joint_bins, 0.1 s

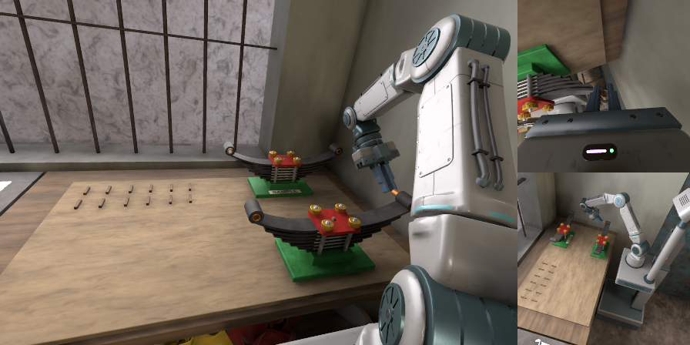R joints 33 41 14 84 -32 98 -4, 441 -270 169, -70 -18 -69, -1 -97 25, 12. Torso joints 495. Base. Camera -32 256 462, 86 -27 -44, -25 -96 11

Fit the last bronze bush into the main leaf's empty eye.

129 126 128 132 128 126 128 27 128 128 128 128
